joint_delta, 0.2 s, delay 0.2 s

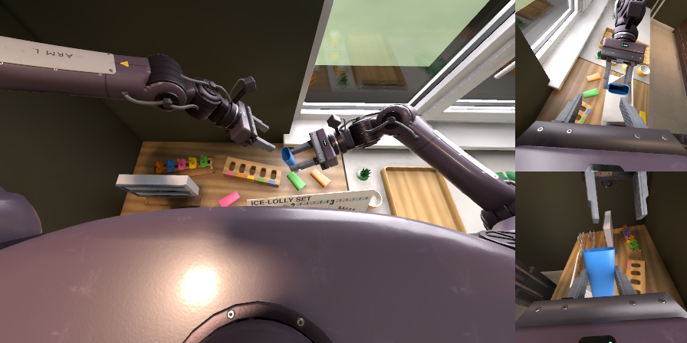R joints 26 58 -41 104 -65 29 29, 380 -107 332, -16 87 -46, 98 11 -14, 46. L joints 109 40 -126 118 -19 13 95, 419 -27 398, 1 -71 -71, -97 -19 18, 68. Torso joints 921. Base. Head 0 66. Camera 115 -1 849, 40 0 -92, 0 -100 0

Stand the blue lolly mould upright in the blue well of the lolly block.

R530433466410505503443490 L429494512489523461396500 T499 B500500500
